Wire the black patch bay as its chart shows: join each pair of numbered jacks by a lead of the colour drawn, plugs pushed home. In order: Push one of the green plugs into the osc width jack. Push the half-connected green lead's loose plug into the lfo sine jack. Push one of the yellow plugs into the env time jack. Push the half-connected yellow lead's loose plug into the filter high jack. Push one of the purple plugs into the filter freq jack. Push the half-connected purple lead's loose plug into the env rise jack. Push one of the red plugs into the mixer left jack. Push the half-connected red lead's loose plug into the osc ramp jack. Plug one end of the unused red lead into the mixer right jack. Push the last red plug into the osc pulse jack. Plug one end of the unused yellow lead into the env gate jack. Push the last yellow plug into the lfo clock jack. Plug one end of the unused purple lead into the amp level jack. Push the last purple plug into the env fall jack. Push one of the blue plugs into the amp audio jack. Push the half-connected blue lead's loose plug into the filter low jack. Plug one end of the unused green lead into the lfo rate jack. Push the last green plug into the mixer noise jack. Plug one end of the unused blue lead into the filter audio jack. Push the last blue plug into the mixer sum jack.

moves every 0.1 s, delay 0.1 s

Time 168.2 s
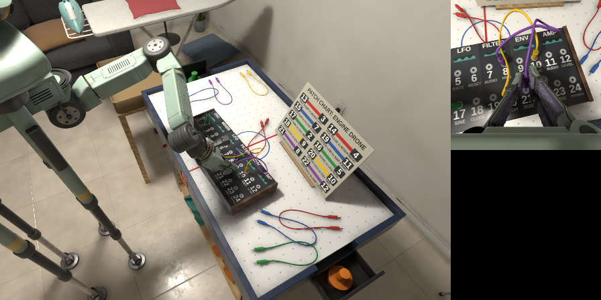C551 R505699393555581519533500406011e444636466

R493505498498500506500
R493504497498500508500
R493504497497501509500
R493504497497501509500
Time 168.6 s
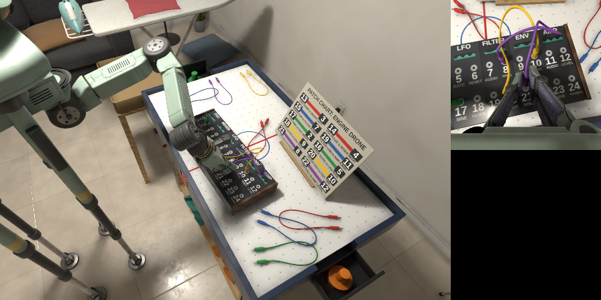C551 R504698393550584518534500406011e444636467

R492504497497501509500
R492505497498500509500
R493506498498500508500
R494506498498501508500
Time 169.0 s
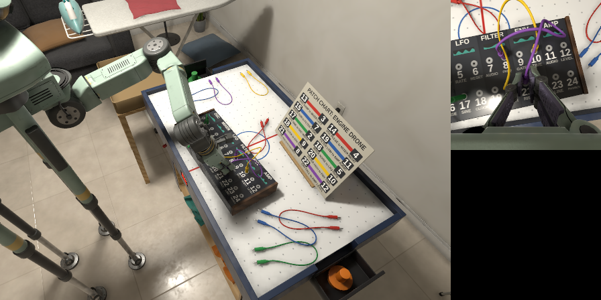C551 R503697392543589515534500406011e443637467

R495507499497501508500
R497507499498500506500
hold
hold
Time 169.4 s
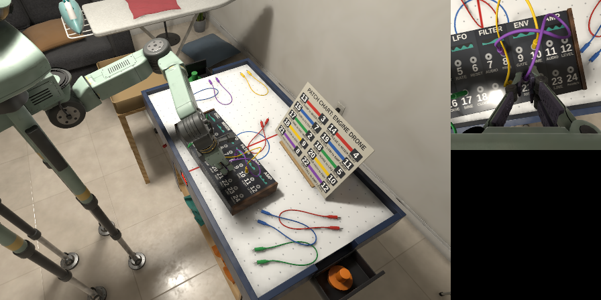C551 R502697392537592512533499406011e444638467

hold
R499504500500500502490
R499501500
R498501500
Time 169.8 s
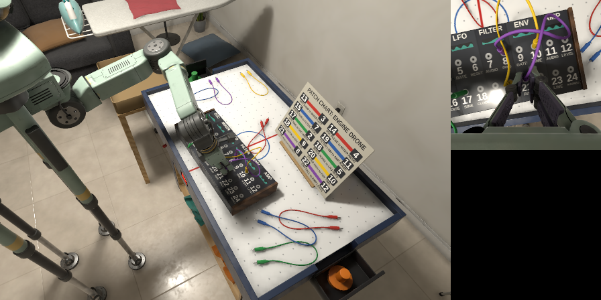C551 R502697392536592513533500406011e444638467

R496501499
R497505500
R499509500
R500511500
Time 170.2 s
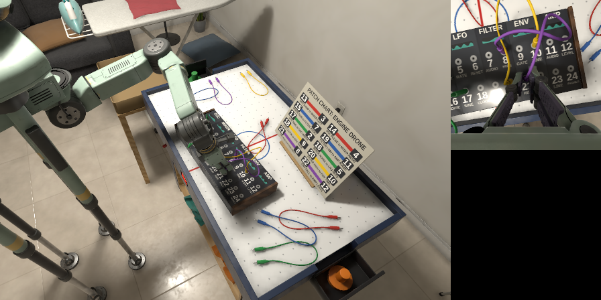C551 R501697391536592512533500406010e444638467

R500510501
R500508501500500500500
R500510501
hold
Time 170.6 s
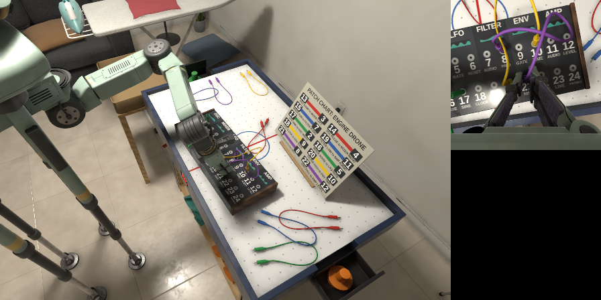C551 R501699391536592512533500406010e444639467

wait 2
R501511501
R501514501
hold
R501513501
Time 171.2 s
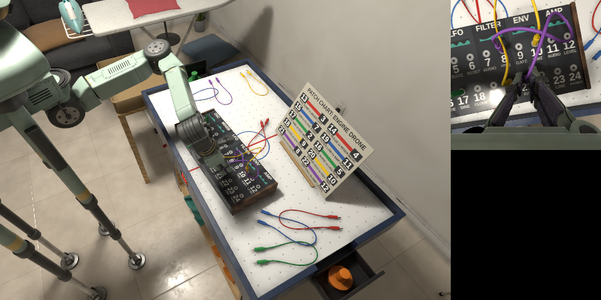C551 R501700391536592512533500406011e444639467

hold
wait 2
R501505501
R501501501500500501510
R501500501
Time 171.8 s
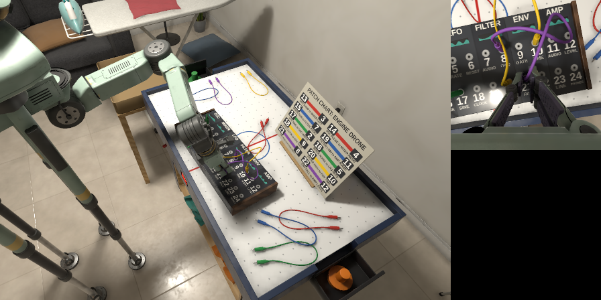C551 R501700391536592512533500406010e444639467

hold
hold
hold
hold
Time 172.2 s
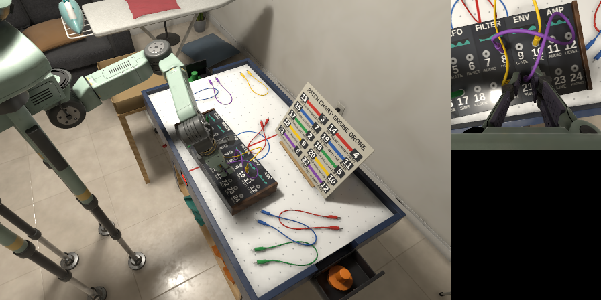C551 R501700392536593512533500406021e444639467

R499496499
R497490499
R494480498500500501500
R493471498
